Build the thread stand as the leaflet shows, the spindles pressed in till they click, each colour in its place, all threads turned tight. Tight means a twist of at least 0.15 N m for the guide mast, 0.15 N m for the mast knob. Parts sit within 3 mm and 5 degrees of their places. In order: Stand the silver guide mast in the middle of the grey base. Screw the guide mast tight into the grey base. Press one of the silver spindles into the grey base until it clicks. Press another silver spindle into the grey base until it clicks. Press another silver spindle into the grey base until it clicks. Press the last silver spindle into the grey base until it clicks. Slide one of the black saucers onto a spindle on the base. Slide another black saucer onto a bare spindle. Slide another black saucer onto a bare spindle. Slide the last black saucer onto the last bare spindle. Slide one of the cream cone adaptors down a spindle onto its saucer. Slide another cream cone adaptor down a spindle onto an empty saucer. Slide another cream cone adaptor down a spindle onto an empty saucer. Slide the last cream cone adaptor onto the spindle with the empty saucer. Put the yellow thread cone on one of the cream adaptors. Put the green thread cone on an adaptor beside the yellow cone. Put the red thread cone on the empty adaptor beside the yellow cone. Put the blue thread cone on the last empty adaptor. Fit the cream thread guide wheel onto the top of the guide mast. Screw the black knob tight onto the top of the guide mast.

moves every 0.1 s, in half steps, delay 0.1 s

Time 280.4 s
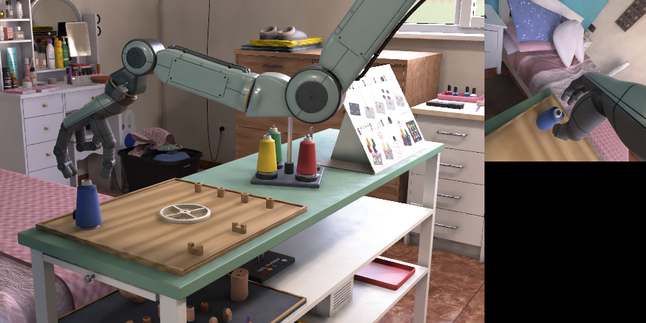C514 R419584555500600500403500523058t520517649i531595650m508595650r487548580e531538530

R500544494
R500536498
R500528500
R500522500
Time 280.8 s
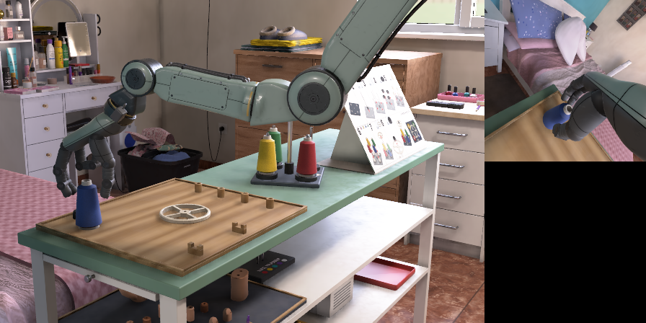C514 R419592554500600500403500523058t520517649i531595650m508595650r487548580e532538529

R500512500
hold
hold
R502500500t500502500i500498500m500498499
R502502500t500505500i500495500m500494499
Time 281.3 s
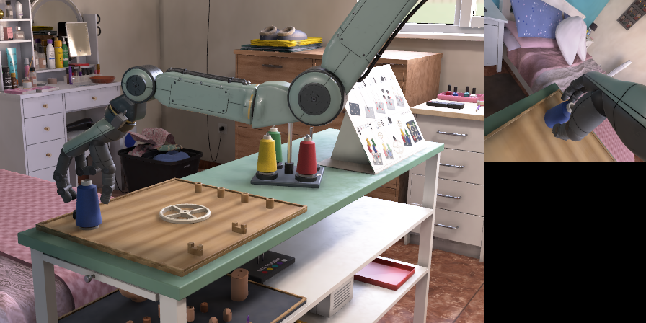C514 R419594554500600500403500523057t520518649i531594650m508594650r487548580e532538529

Rm500495500
Rt500504500i500495500m500496500
Rt500504500i500496500m500496500
Ri500496500m500495500
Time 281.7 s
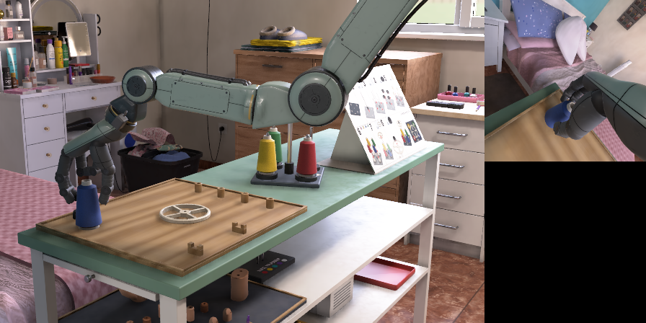C514 R419594554500600500403500523046t520523649i531588650m508589650r487548580e533539529

Rt500504500i500496500
Rt500504500i500496500m500496500
Rt500504500i500496500m500495500
Rt500504500i500496500
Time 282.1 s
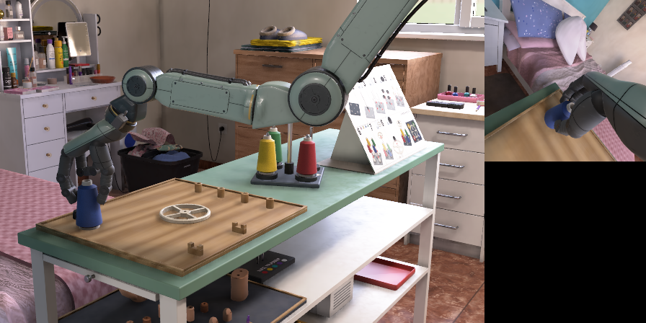C514 R419594554500600500403500523037t520527649i531583650m508583650r487548580e532539529

Rt499499500i500496500m500501500
Rt500502500i499500500m500499500
Rt500507499i499498500m500496499r500501498
Rt501511498i499497499m500495498r500500496
Rt500509498i500497499
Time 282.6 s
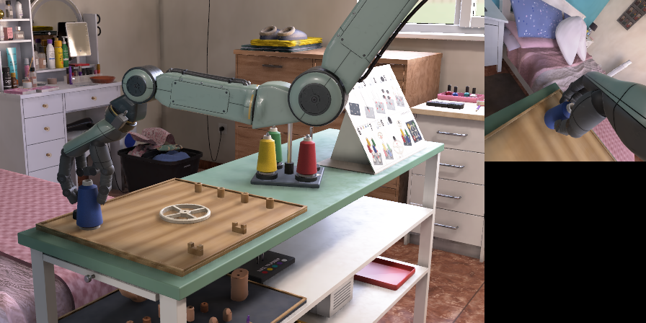C514 R419594554500600500403500523036t520527649i530583650m508583650r487549579e532539529

Rt500509498i500497499r500500496
R500496500r500500497
R500480498r500500497
R502460500i499496499r500501497
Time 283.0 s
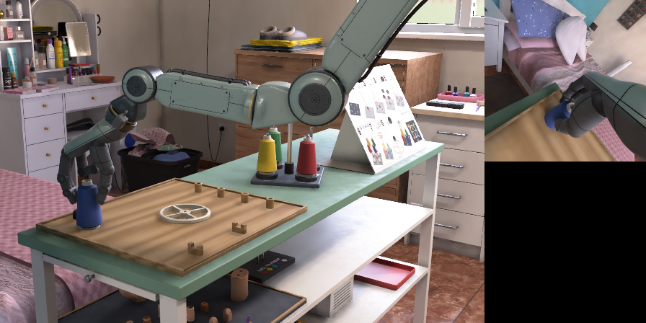C514 R419592554500600500403500523035t520528648i531583650m508583650r487548573e533539529

R510446512502502500500
R522442526502506500500m500495499r500501497
R537440540500510500500t501510498i500495499m500494499r500501497
R551442553500512500500t501512498r500501497
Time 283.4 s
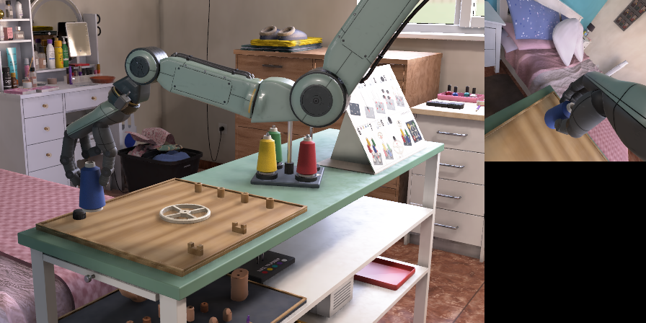C514 R424580559499600501404499527035t520528648i531582650m508583650r487550570e535540530

R563448559502512500500m500494498r500501498
R567452563502514500500i499495499r500502499
R571456565502516498500
R571456565502516498500
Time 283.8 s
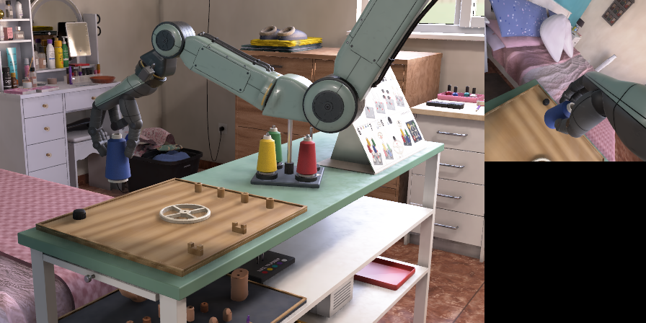C514 R436570571498600502407497536035t520529649i531582650m508583650r487552568e543543533

R573458565502516498500
R573458565502516496500
R573460565502518496500
R573462565502518498500
